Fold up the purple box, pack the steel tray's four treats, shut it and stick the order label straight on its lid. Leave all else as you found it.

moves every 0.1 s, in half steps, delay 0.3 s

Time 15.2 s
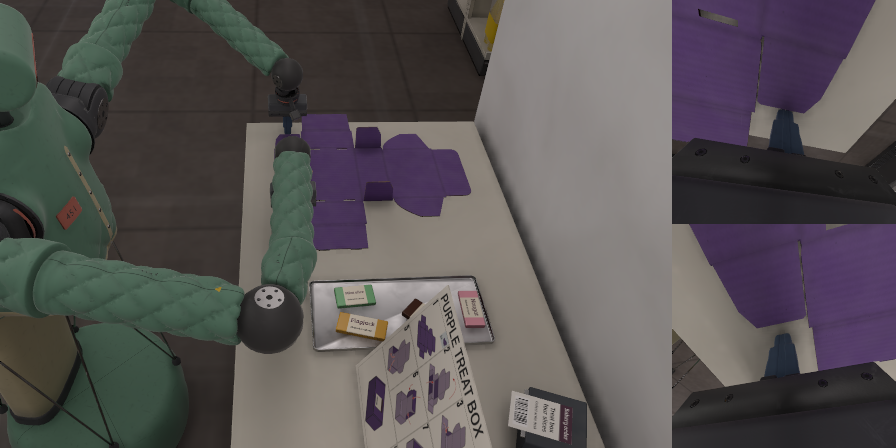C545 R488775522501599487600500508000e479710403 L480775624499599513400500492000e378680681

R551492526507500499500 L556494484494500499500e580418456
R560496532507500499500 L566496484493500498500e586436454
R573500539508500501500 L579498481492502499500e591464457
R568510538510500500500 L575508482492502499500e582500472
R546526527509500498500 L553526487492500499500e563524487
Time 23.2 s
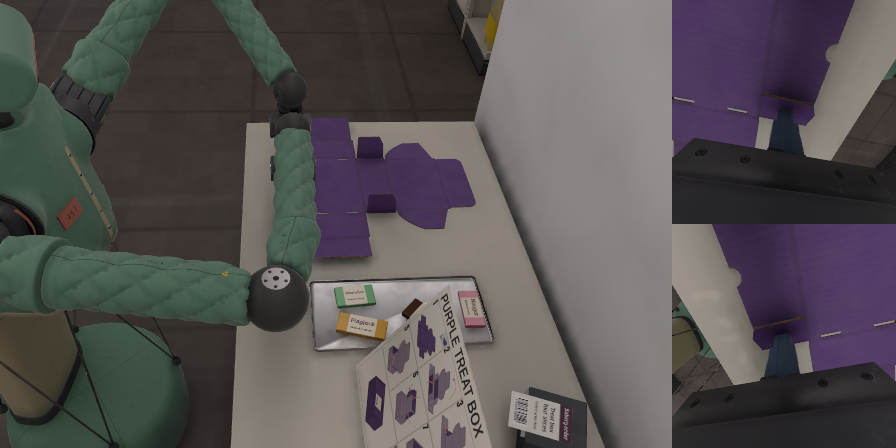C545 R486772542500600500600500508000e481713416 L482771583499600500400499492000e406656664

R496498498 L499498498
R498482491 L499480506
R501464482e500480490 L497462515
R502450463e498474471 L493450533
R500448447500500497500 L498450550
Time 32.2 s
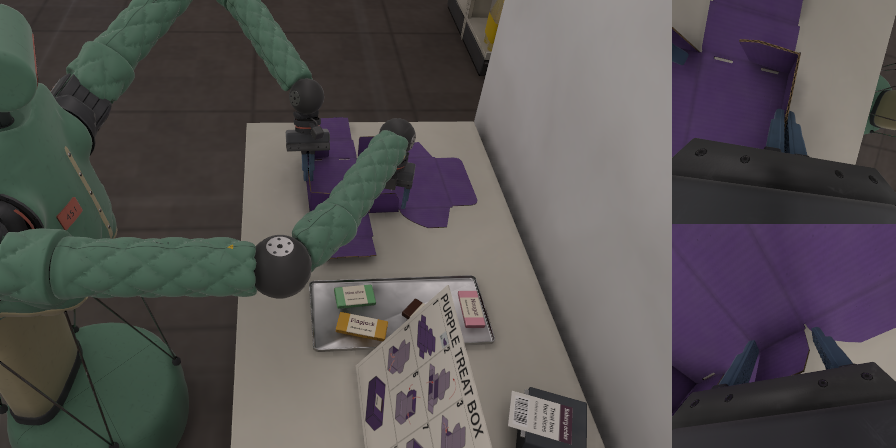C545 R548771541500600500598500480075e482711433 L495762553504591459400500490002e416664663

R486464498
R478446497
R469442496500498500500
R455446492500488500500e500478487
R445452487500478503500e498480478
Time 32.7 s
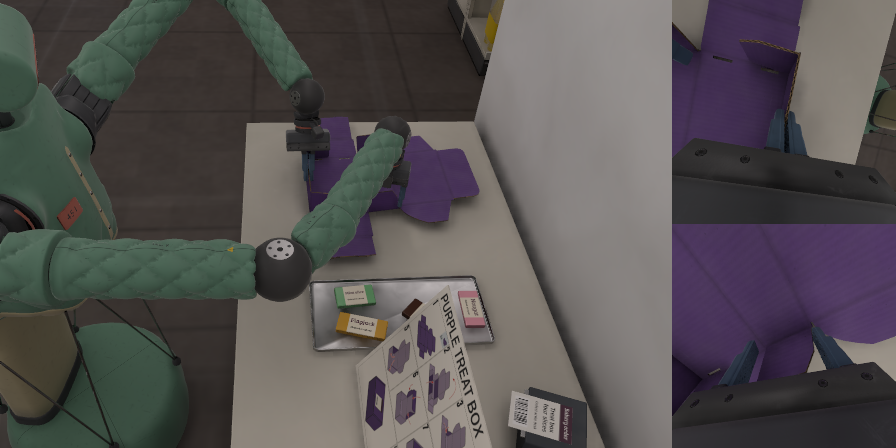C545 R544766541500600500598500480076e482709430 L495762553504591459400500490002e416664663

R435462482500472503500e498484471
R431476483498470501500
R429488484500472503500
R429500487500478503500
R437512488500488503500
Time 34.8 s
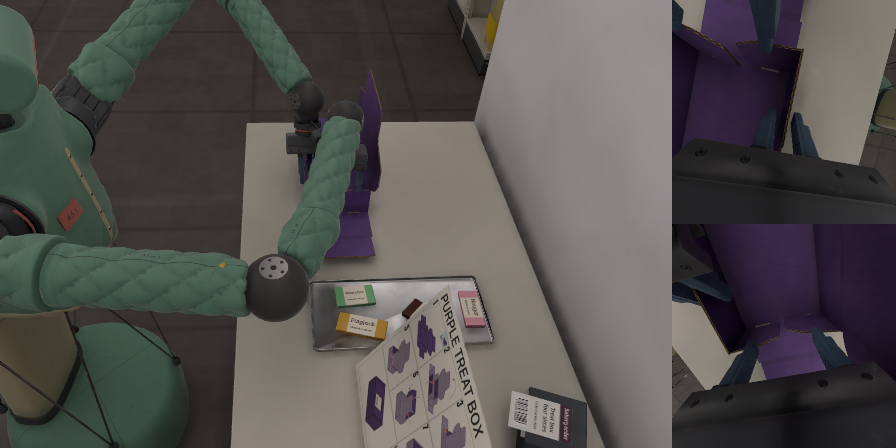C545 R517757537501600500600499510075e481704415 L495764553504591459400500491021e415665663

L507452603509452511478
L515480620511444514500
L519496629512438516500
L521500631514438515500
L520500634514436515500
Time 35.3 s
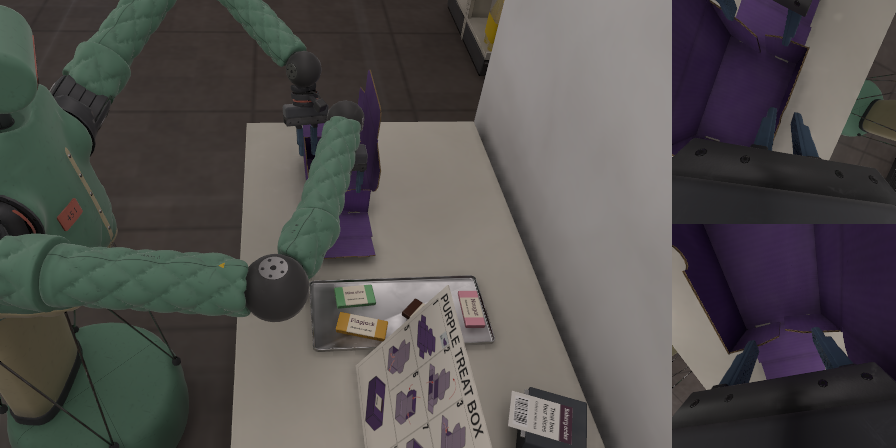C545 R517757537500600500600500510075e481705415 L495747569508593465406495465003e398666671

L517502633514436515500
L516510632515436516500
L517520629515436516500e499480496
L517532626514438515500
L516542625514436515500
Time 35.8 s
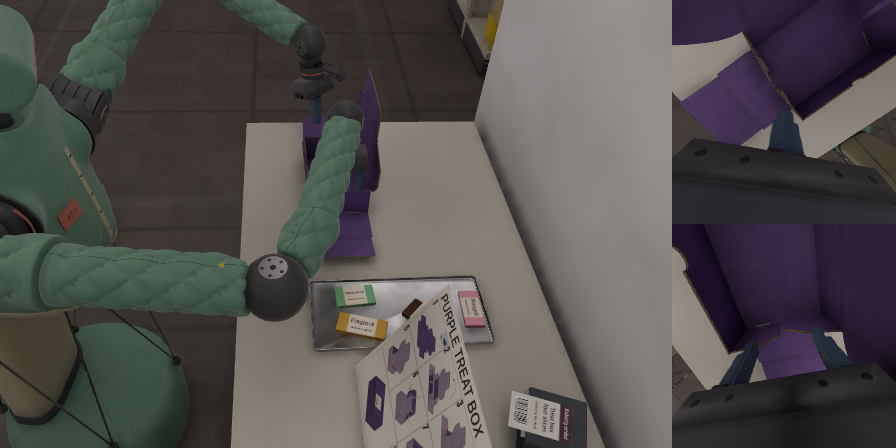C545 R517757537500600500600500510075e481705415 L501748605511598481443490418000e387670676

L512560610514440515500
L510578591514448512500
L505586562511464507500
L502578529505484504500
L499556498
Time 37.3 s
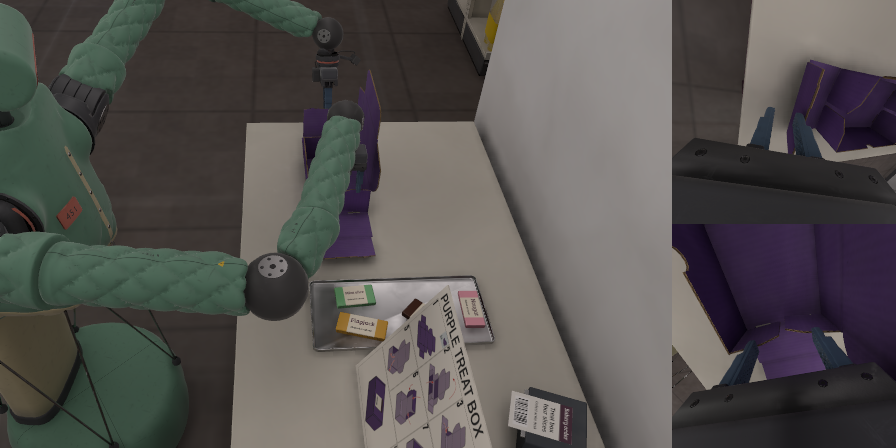C545 R517757537500600500600500510075e481704415 L508755623504591459508459409048e386683680

L494510426495500509500
L488510423498500514500
L485504418499500518500
L484496421503502520500
L482494425512504521500
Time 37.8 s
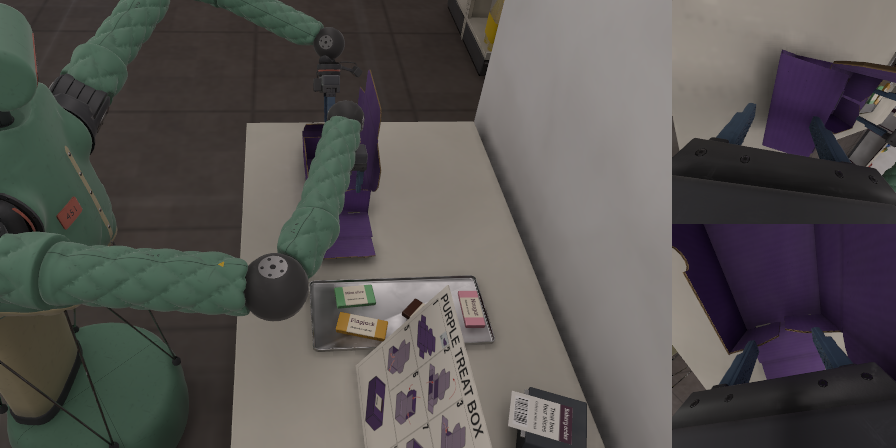C545 R517757537500600500600500510075e481704415 L509756604501584445511446417075e394677676

L479502438530508525500e591428434
L475520461551512529500e604448429
L473536488558516529500e604466429
L471544512551518526500e594470429
L478546527539514521500e576480441
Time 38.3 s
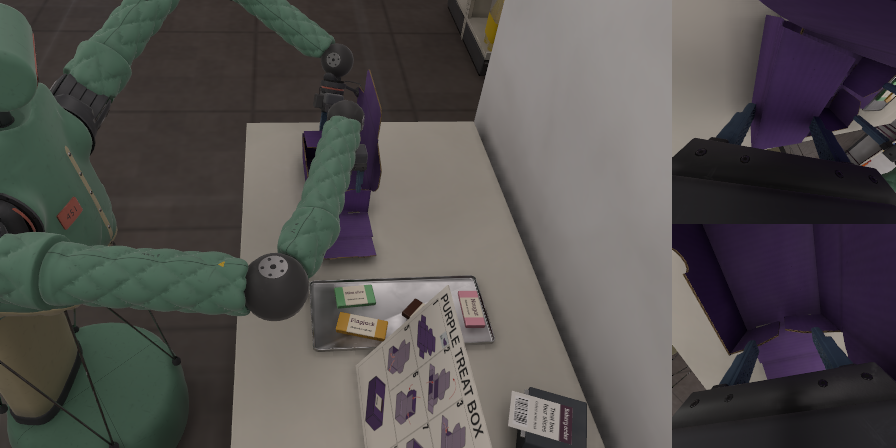C545 R517757537500600500599500510075e481704415 L505758586481590460517463409076e413660662

L487542533520508510500e544498468
L489536534510504503468e524510489
L496514521
L498500507503500500460
L497498502501500502460
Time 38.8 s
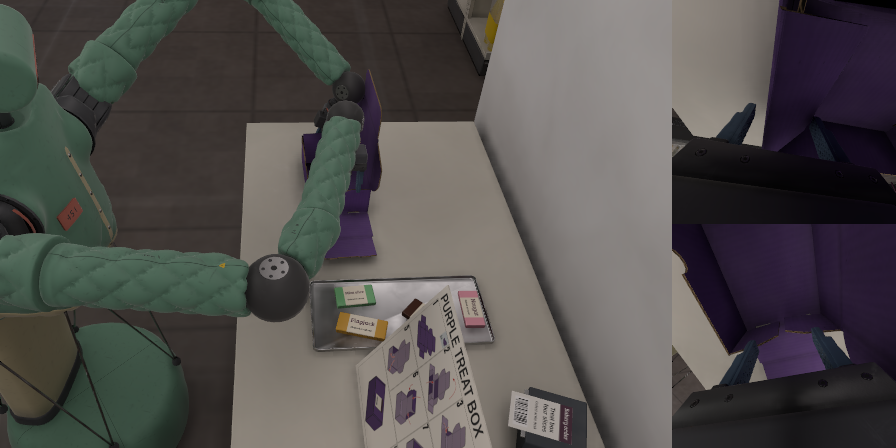C545 R517757537501600500599499510075e481704415 L500770591463593495510499400076e426656653

L497498502501500502474
hold
hold
hold
L497498500500500500491
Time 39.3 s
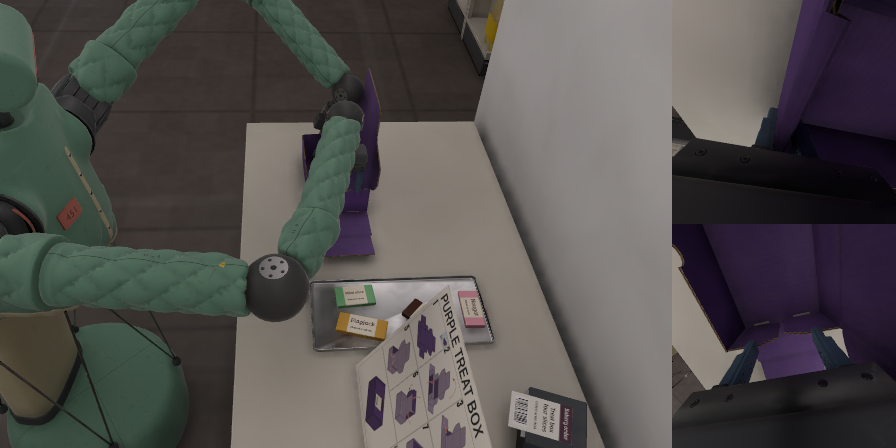C545 R516757537501600500599499510075e481704415 L500771592463593497509500400018e426655652

L497498500500500500491
L498496497500500500493
L498496497501500502493
L498496497501500502494
L499496496500500500495
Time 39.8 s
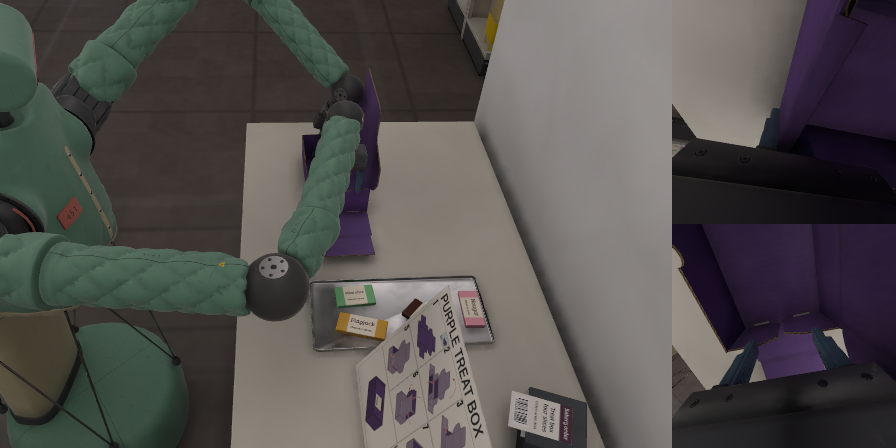C545 R516757537501600500600499510075e481704415 L500771593463593496509500400012e426656653

L499496496500502500495
hold
hold
hold
hold
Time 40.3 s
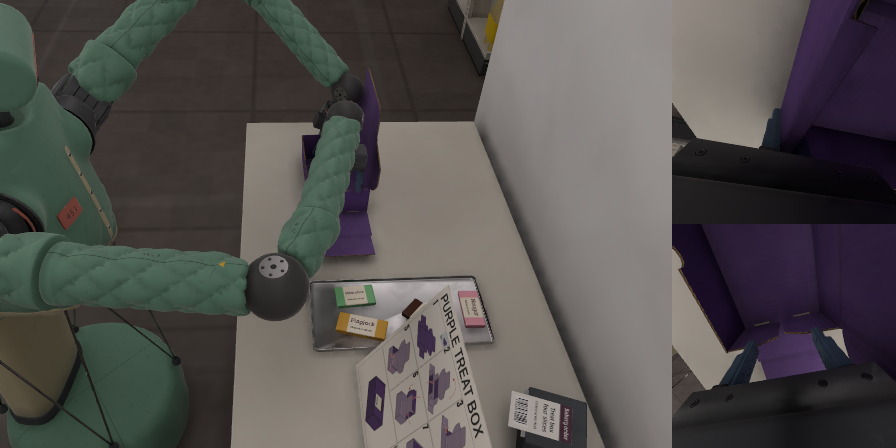C545 R517757537501600500600499510075e481704415 L499771593463593496510500400009e426656653

hold
hold
hold
R494492499
R489474496
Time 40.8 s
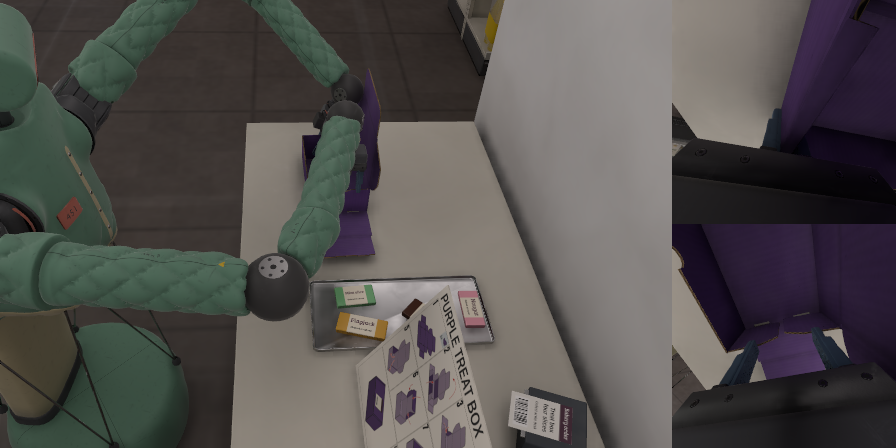C545 R517757537501600500600499510075e481704415 L499771593463593496510500400008e426656653

R482464474500504500500
R474464447500512500500e493484455
R476476430500534500500
R485490423500556500460
R495502422501564502460
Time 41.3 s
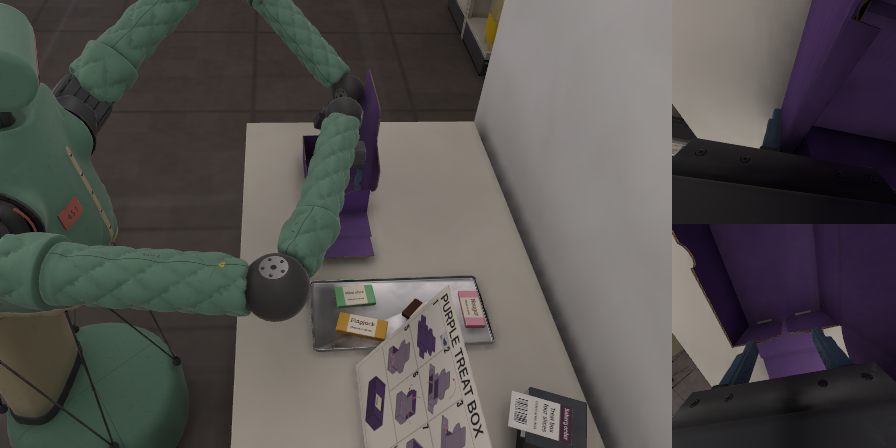C545 R514752533500600500600500507075e480701409 L500771593463593497509500400008e426655652

R501508423501566502460e486512440
R508514425500566500460e485508445
R516518427500566500460e485514448
R520522428498566501465e485518451
R522524430498566501500e487516460
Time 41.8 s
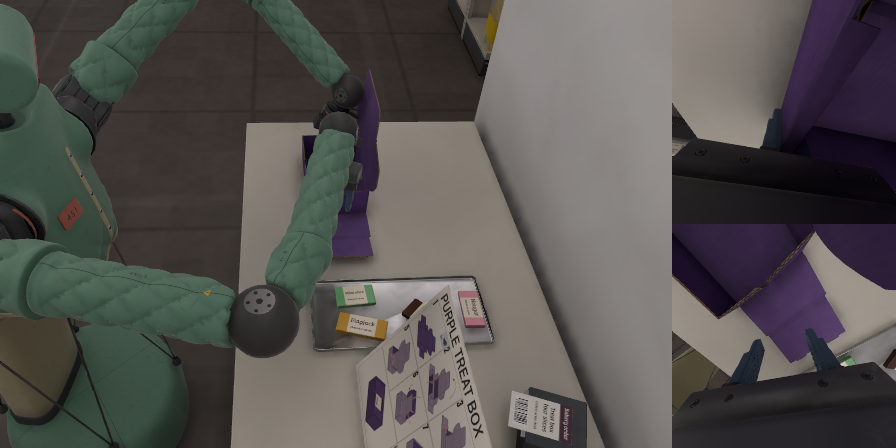C545 R512752513500600500590500456037e476701390 L500771593463593497509500400008e426655653

R523528432500568500500e485522458
R522534437500566500500e486526463
R518546451500564500500e490530475
R510560467500560500500e496536488
R504566482500540500500
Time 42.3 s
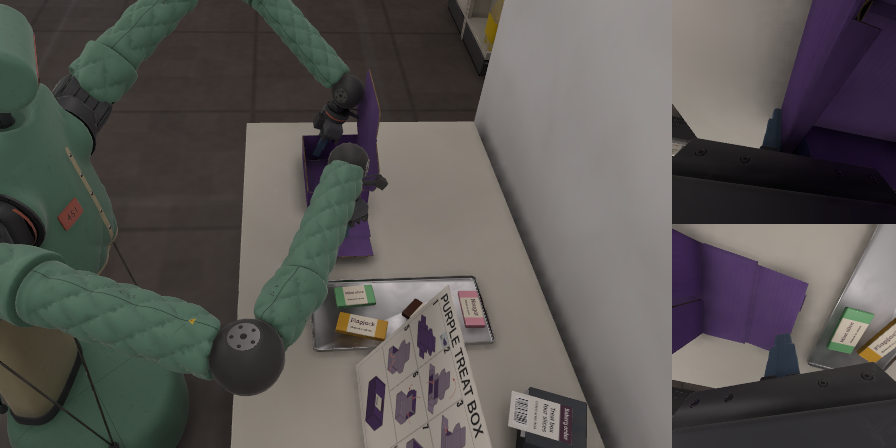C545 R518759494500600500546500411000e471704375 L500771593463593497509500400008e426655653

R500560497500518500500
R497534515
R493502531503502498500
R495452539520500500500
R492418545538500503530e493508485
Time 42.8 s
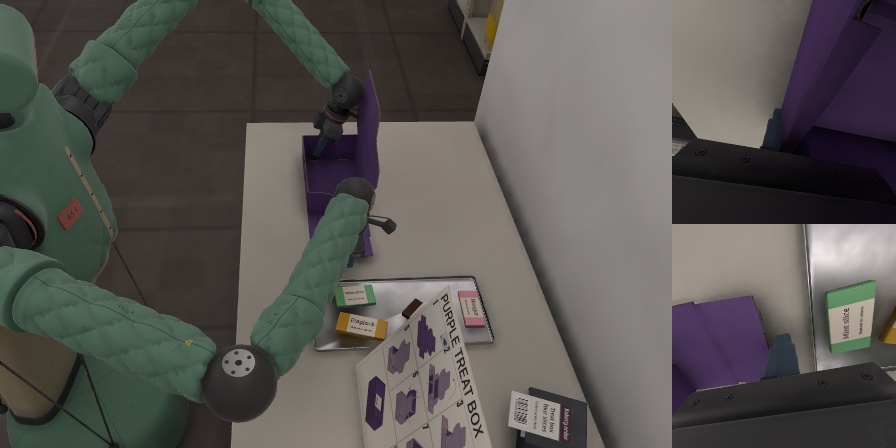C545 R521775489499600500510500401000e470712374 L500771593463593497509500400008e426655653

R490406559549500505500
R492412567555500505540
R491440573552498505540
R490472571544498504537
R490492569530500502500
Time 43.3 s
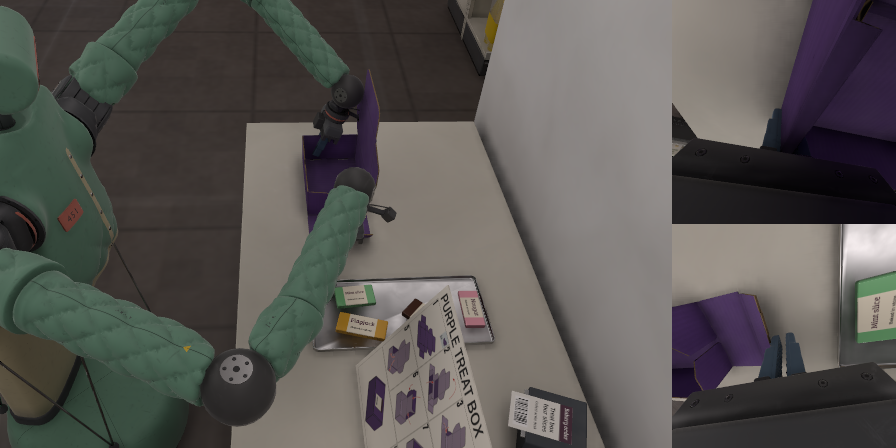C545 R519760501498596527509527404029e469716371 L499771593463593497509500400008e426656653

R489498564518500504500e513534540
R483508566508500507500e521518557
R477514568501500512500
R471510573498498517500
R468498573496498518500
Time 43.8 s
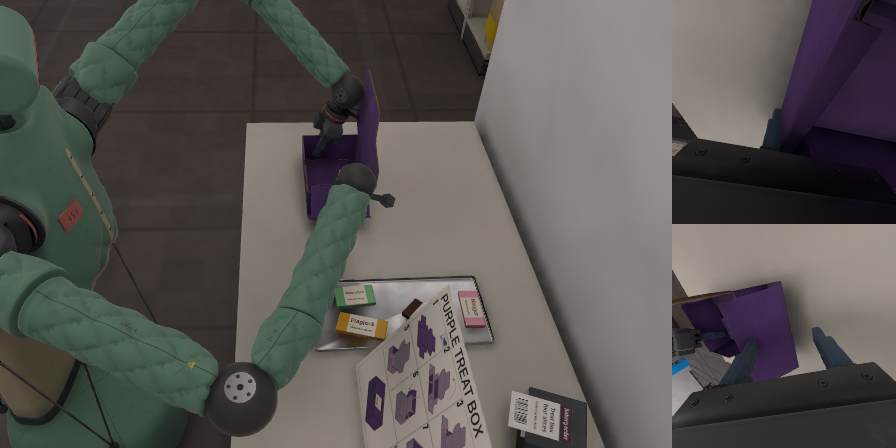C545 R517754520494584554508554416076e471725378 L500771593463593497508500400008e426655653

R468494570489498519500
R468498563476496518500
R468512543455490517500e531448618
R468530517439484517500e527438629
R473538491439482517500e517456613
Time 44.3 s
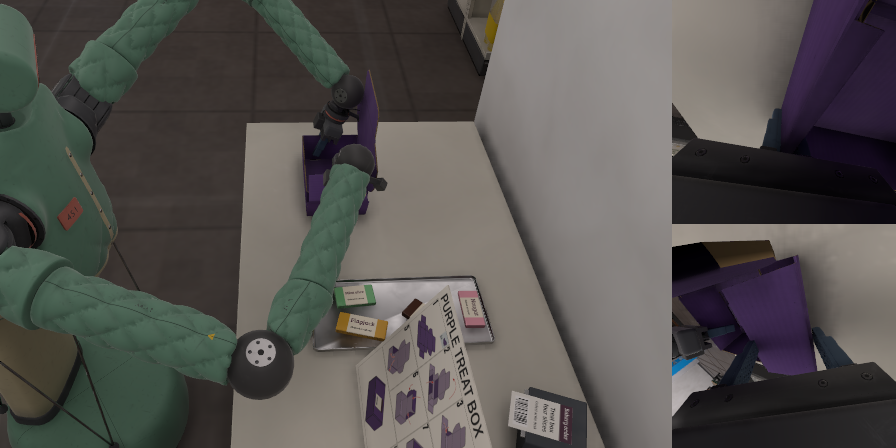C545 R510756540479585548500549413077e478724399 L500771593463593497508500400008e426655653

R478546474451484515500e508484582
R489546460469490509500e503502540
R498540461484494502469
R501522472
R499504486497500500460
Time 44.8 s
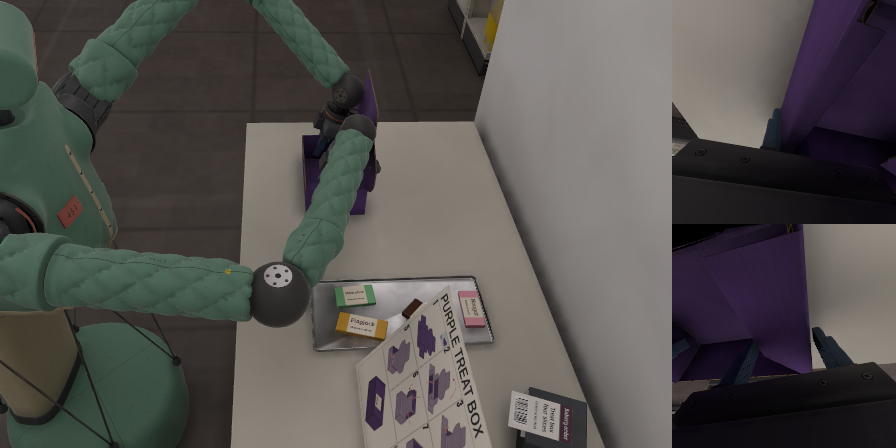C545 R504766541463593501509505400076e482713420 L500771593463593497508500400008e427655652

R498498494499500498460
R499498496499500498471 L497496502500498500500
hold
R499496496500500503490
R498496497500500503491
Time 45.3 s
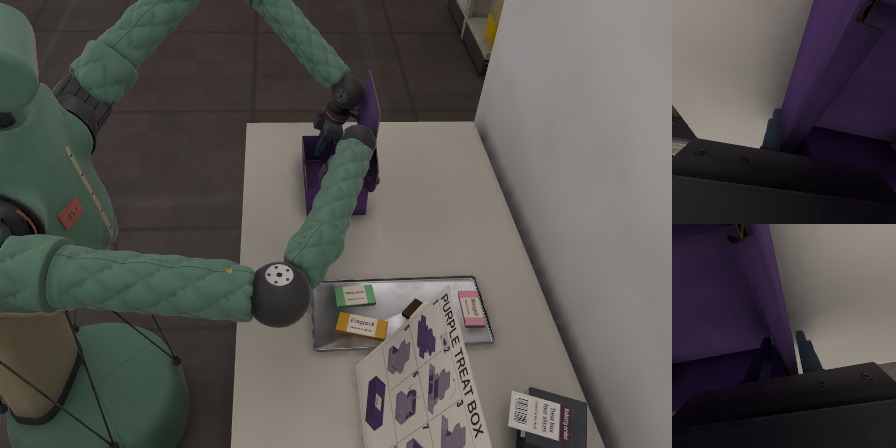C545 R504771536463593496511500401022e482714419 L500771592463593497508500400008e426655652

R497498500500500500493
R497498500500500500493 L499498498
R497496500498498501494
R496496501498498501495
R496496501500498500495
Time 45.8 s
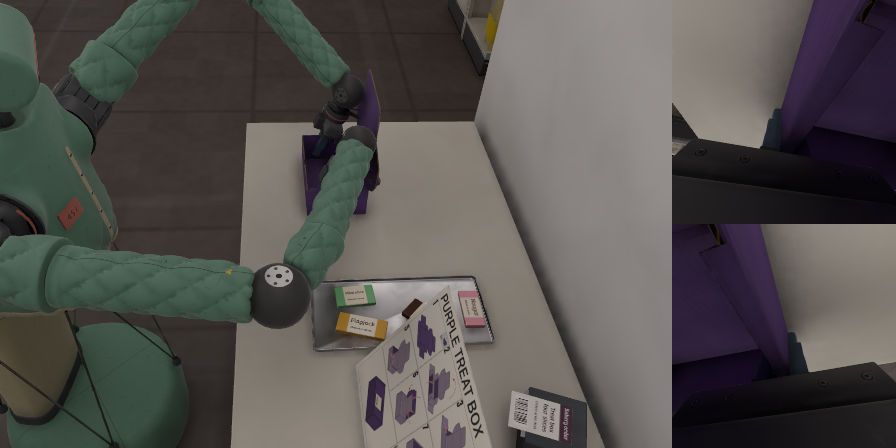C545 R504771536463593497510500400011e482714418 L499771593463593497509500400008e426655652

hold
hold
hold
hold
hold
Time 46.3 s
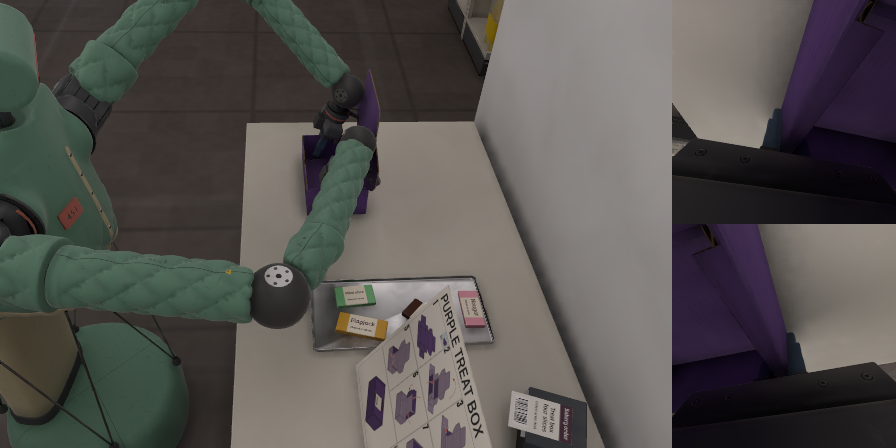C545 R505771535463593496509500400009e482714418 L500771593463593497509500400008e426655653

hold
hold
R493502501501500502508 L493502498500500500508
R489508499501502502500 L492508499
R490514497 L492516499
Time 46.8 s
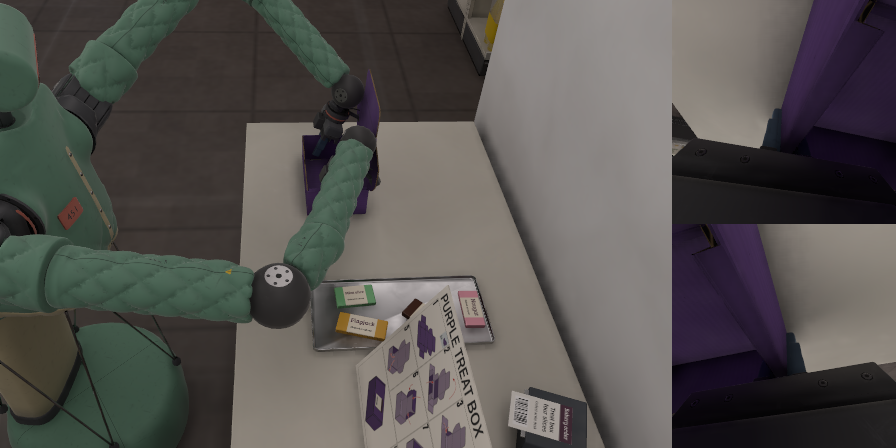C545 R505771535463593496509500400009e482714418 L500771593463593497509500400008e426655653

R494522499 L494524499500500500500
R494530499 L494530499
R494534499 L493534501
R494534499 L492534499
R493532501 L490532500
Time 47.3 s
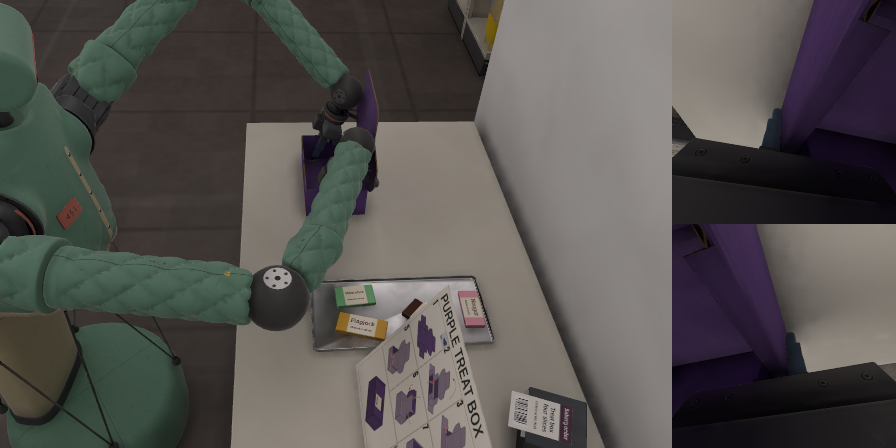C545 R504772535464593497508500400009e482715418 L499772593464593497508500400009e427656652

hold
hold
hold
hold
hold
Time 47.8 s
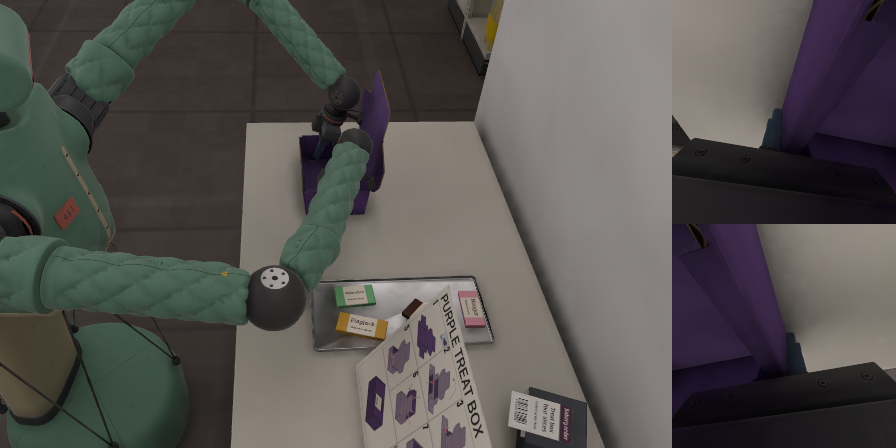C545 R504773535467594497508500400009e481716418 L500773593468595498508500400009e427656653

hold
hold
hold
hold
R489528499499500511509
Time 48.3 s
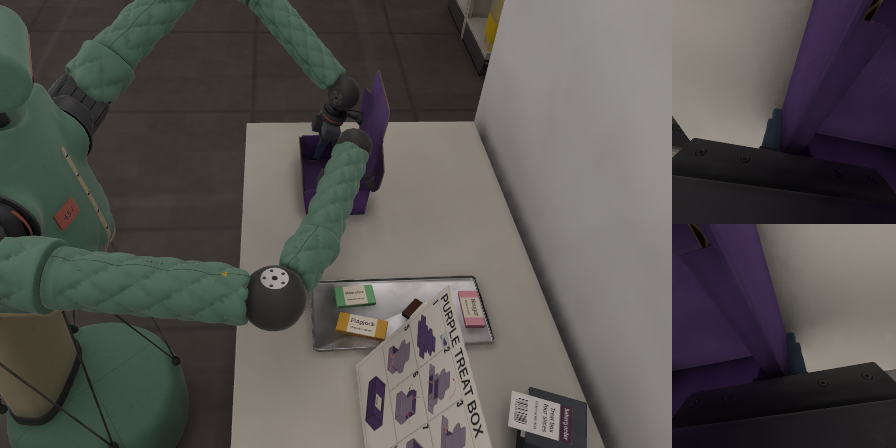C545 R504773535467594497508500400009e481716418 L500773593468595498508500400009e426656653

hold
R489530499
hold
hold
hold
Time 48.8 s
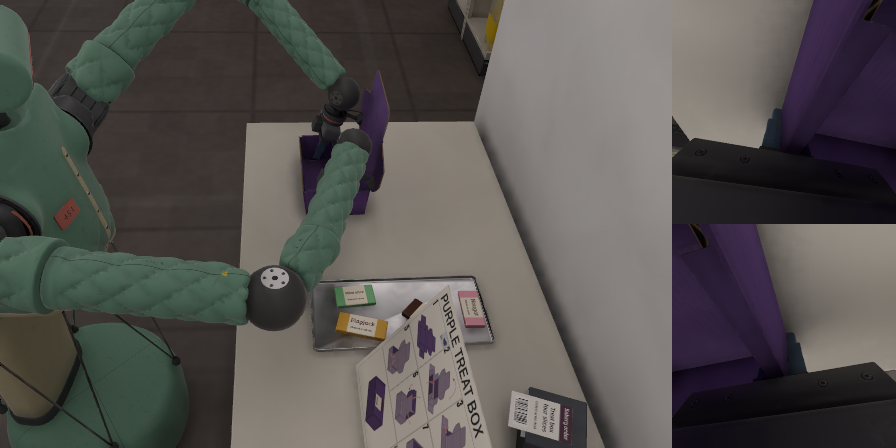C545 R504773535468595497508500400010e482716418 L500773593468595498508500400009e426656653

hold
R489528499
hold
hold
hold
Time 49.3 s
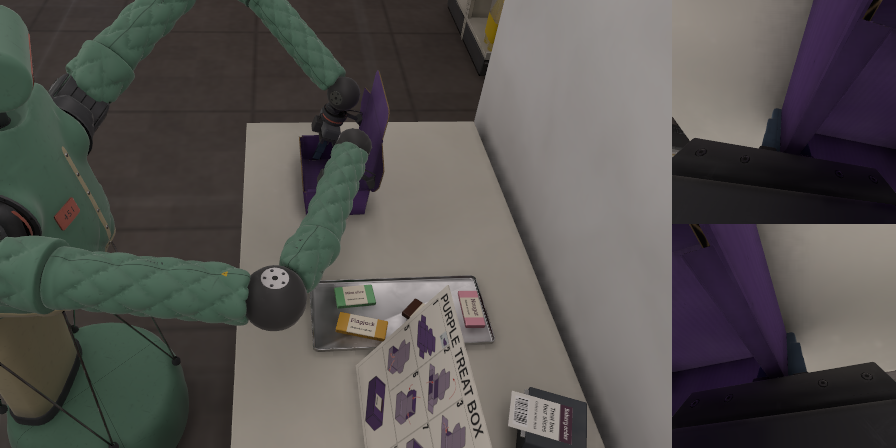C545 R504773535468595497508500400010e482715418 L500773593469595498508500400009e426656653

hold
hold
hold
R489528499498500514520 L486526498498498514521
hold
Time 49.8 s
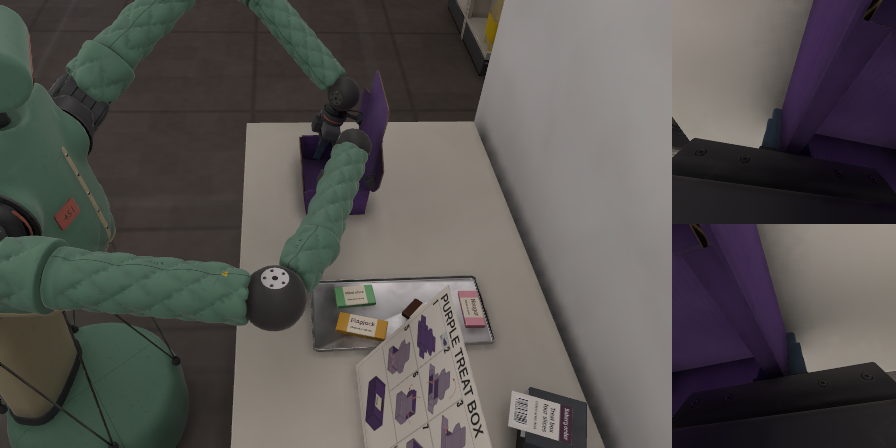C545 R504773535468595497508500400010e482715418 L500773593469595498508500400009e426656653

hold
hold
R489528499498500514500 L486524501499500516500
hold
R488526497494500515500 L485524504502500516500
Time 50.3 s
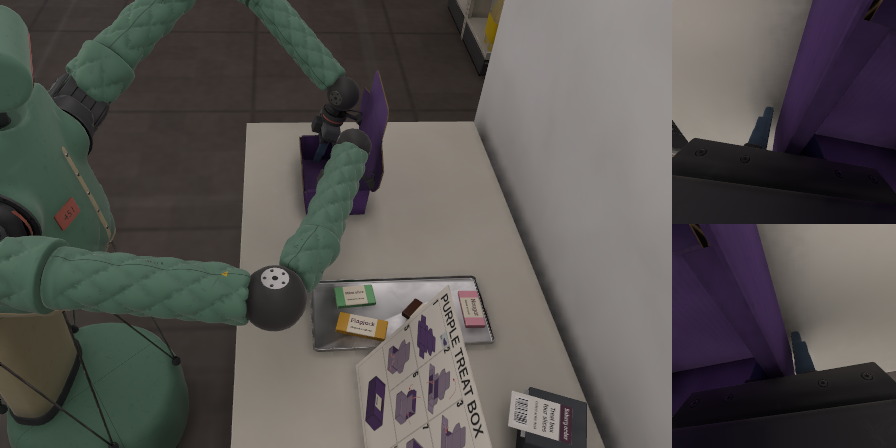C545 R505774536468595498508500400030e481716418 L500774592469595497508500400030e426657653

R488522494485500514500 L486522505511500517500
R488520491481500512500 L485520507516500518500
R489520493481500512500 L486522505516500518500
R488520494484498512500 L485522504515500516500
R489520496487496513500e501510534
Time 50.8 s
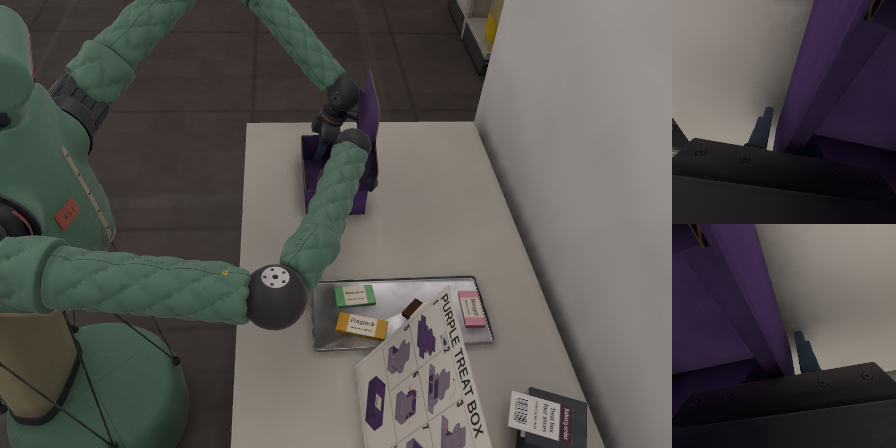C545 R505774535469595494507496400030e482714420 L500774593469595501509504400030e428654651

R489520499490496513500e501512530 L484522499506502518500
hold
R488516501497496512505 L486516498501504514505
R490506503503496513500 L488506497495504514500
R490494503507494512500 L486494495493504513500
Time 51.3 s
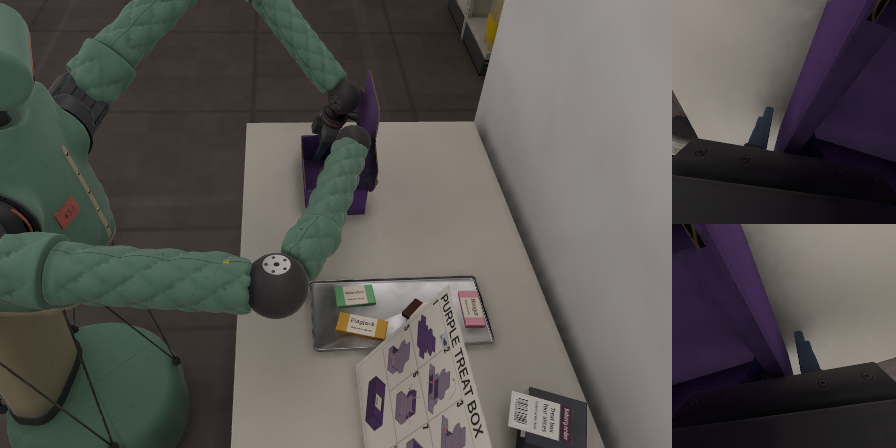C545 R504773534468594487506488401030e482711422 L500774594468594508511512401030e430651648

R490480503506496511500 L488480497491504512500
R491474502505496509500 L489474496
R493480498 L492480496498502507500
R494490495
hold
